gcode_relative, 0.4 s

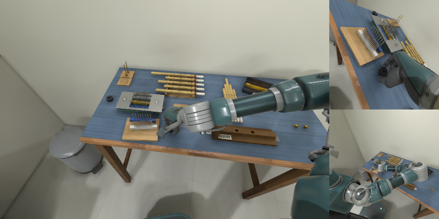R 439 -85 15, 0 0 -100, 94 35 0, 13, tips 15 27 124, 18 67 125, 7 44 68, -9 40 60, -21 40 54. Base. Head -8 50. Camera 129 -14 518, 63 -9 -77, -14 -99 0

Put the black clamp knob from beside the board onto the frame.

G91 G1 X1.3 Y0.1 Z47.3 A0.0 B0.0 C0.0 S0.0
M100 (thumb) 0.8 -0.3 1.0
M100 (middle) 0.0 0.0 -1.8
M100 (ring) -0.9 0.9 -0.5
M100 (little) -0.3 0.8 -1.0
